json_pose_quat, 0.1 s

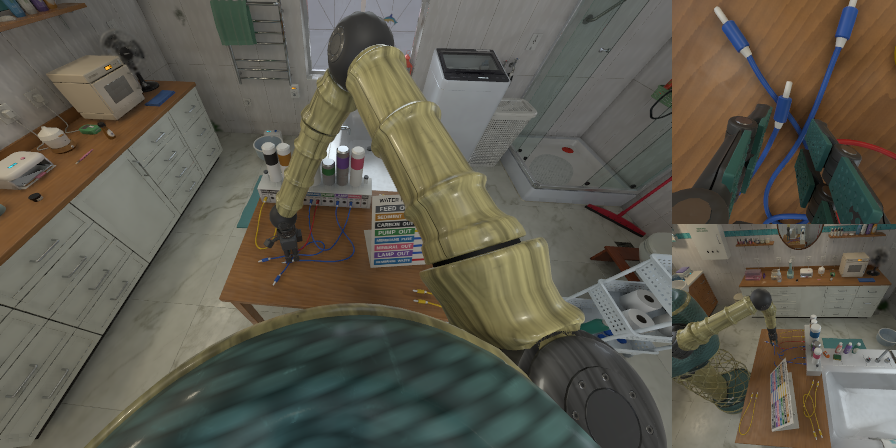R 631 -3 858, 1 3 -100, 100 -7 0, 34. Base. Head -18 52. Camera 122 -23 1662, 59 -19 -79, -31 -95 0
{"arm": {"position": [0.631, -0.003, 0.858], "rotation": [0.010, -0.733, -0.680, -0.013], "gripper": 0.034}, "base": [0.000, 0.000, 0.000], "head": [-0.312, 0.908]}

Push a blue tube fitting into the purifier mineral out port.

{"arm": {"position": [0.626, -0.003, 0.845], "rotation": [0.002, -0.718, -0.696, -0.008], "gripper": 0.028}}
